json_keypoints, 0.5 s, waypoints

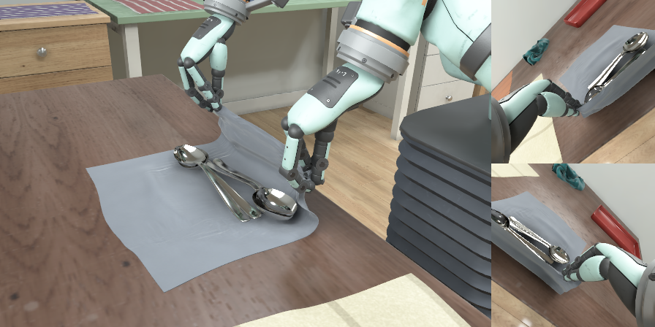R 563 -124 73, -17 10 -98, 99 0 -17, 0, tips 12 36 105, 20 38 104, 3 42 107. L 553 104 66, -16 -10 -98, -99 -1 16, 0, tips 8 -41 104, 20 -41 105, 3 -54 104. Base. Camera 820 452 290, -42 -79 -44, -88 47 1
{"right": {"points": [582.8, -136.4, 190.3, 553.2, -124.0, 74.3, 572.9, -124.0, 71.0], "thumb": [11.9, 36.0, 105.5], "index": [20.4, 38.3, 104.3], "middle": [3.0, 42.0, 107.4]}, "left": {"points": [572.7, 115.7, 183.8, 543.2, 103.6, 67.6, 562.9, 103.7, 64.3], "thumb": [7.9, -41.2, 103.8], "index": [20.5, -41.1, 105.3], "middle": [3.4, -53.8, 104.4]}, "base": [0.0, 0.0, 0.000]}

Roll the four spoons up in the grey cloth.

{"right": {"points": [646.3, -140.8, 173.4, 582.9, -124.4, 72.4, 600.6, -124.6, 63.2], "thumb": [13.9, 54.2, 98.9], "index": [16.6, 30.0, 100.5], "middle": [4.0, 33.1, 102.7]}, "left": {"points": [632.9, 119.4, 167.3, 570.1, 104.2, 65.7, 587.9, 104.3, 56.7], "thumb": [14.6, -54.8, 99.2], "index": [16.3, -29.5, 100.4], "middle": [3.6, -51.8, 104.2]}}
